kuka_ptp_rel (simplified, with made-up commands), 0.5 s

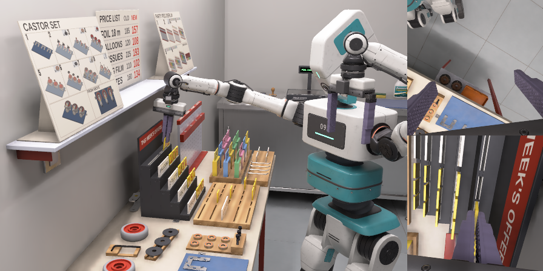R joints 112 44 -101 48 -89 99 -49, 585 -481 261, 10 -12 -99, 77 -62 15, 4. L joints 164 48 -123 93 -43 115 -139, 329 300 444, 0 0 -100, 0 100 0, 128. Torso joints 379. Base. Camera 1276 1258 807, -43 -86 -27, -89 45 -1

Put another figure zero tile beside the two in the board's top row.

R: PTP_REL {A1 -0.17, A2 0.72, A3 0.41, A4 -0.42, A5 0.52, A6 -0.45, A7 -0.67}
R: GRIP(0.0)
L: PTP_REL {A1 0.05, A2 0.00, A3 0.02, A4 0.04, A5 0.04, A6 0.01, A7 0.05}
